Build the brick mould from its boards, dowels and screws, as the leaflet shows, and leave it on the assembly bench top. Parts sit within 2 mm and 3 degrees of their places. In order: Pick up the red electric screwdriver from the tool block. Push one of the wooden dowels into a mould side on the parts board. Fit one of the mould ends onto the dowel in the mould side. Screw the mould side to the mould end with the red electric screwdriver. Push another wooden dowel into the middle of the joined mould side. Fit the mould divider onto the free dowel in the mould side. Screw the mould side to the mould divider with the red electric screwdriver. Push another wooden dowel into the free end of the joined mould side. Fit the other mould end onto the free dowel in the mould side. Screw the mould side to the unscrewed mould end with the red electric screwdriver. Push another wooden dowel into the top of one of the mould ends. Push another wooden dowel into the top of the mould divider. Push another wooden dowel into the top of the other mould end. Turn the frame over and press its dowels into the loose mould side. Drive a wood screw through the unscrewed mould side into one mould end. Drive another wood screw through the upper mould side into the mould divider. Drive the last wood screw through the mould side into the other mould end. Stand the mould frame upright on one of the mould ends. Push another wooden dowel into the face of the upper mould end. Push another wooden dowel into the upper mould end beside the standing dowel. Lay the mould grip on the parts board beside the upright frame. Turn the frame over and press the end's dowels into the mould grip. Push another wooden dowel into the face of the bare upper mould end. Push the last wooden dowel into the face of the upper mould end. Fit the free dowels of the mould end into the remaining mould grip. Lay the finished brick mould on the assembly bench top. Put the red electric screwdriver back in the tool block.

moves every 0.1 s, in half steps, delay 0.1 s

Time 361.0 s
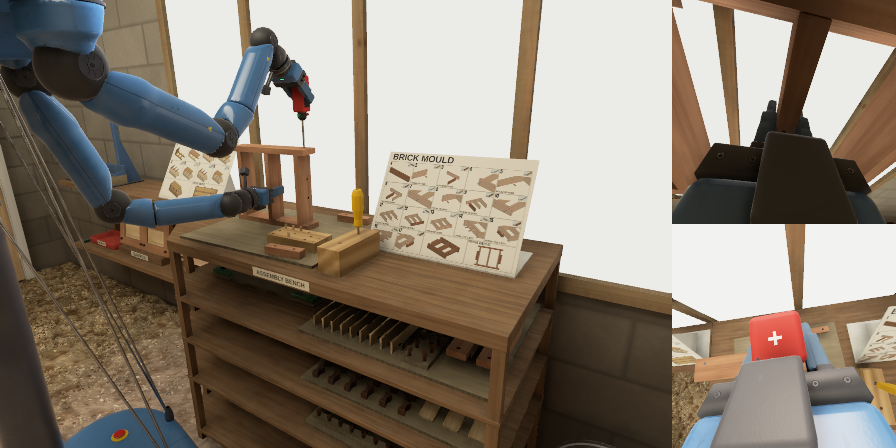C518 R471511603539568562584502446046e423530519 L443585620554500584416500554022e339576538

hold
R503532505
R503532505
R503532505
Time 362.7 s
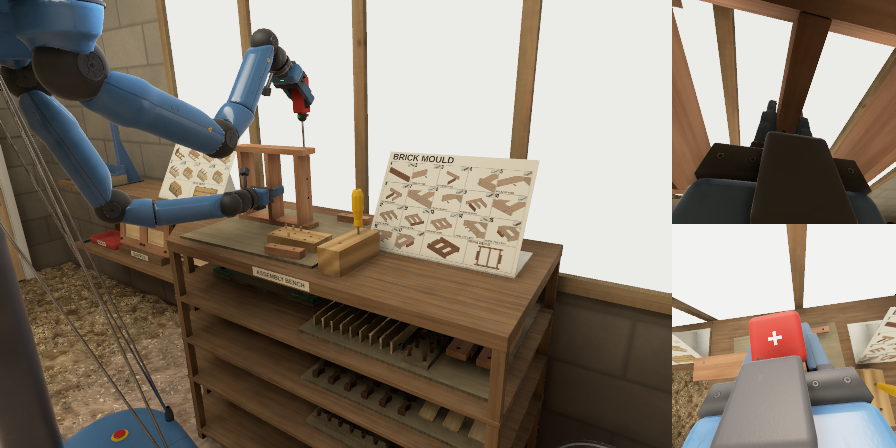C518 R471512603538568562584502446046e423530519 L443585620554500584416500554022e339576538

R505536505
hold
hold
hold
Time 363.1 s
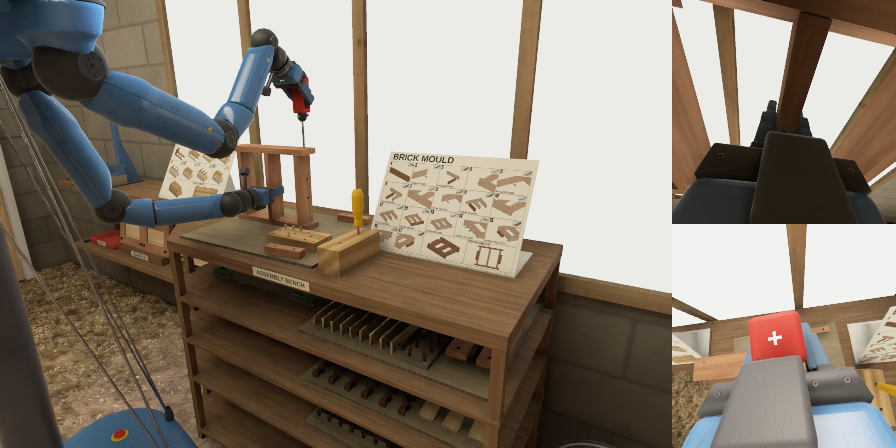C518 R471512603538568562584502446046e423530519 L443585620554500584416500554022e340576538

R505538505
hold
hold
hold
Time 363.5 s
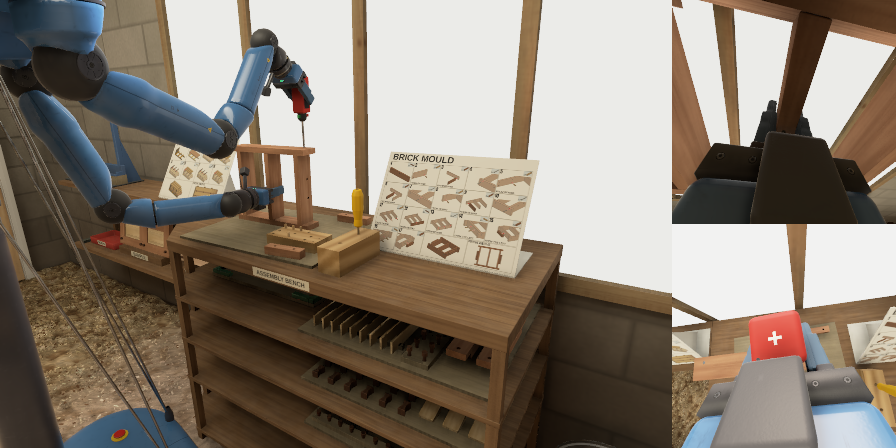C518 R471512603538568563585502447046e423530519 L443585620554500584416500554022e340576538

hold
hold
hold
hold
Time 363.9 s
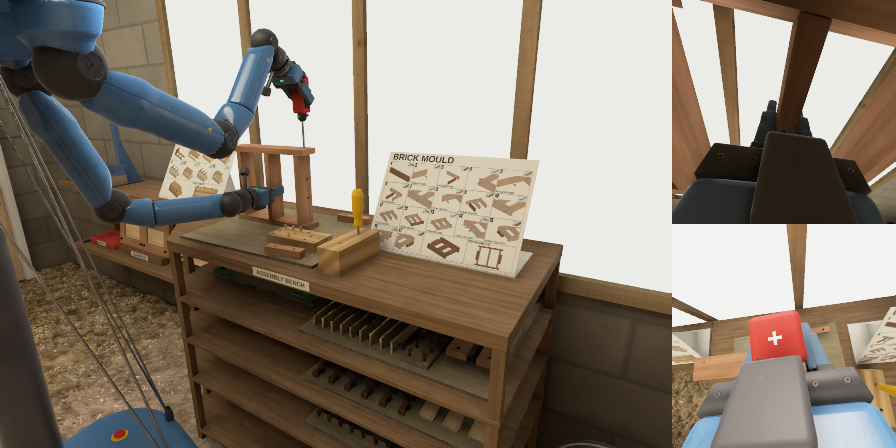C518 R471512603538568563585502447046e423530519 L443585620554500584416500554022e340576538

hold
hold
hold
hold
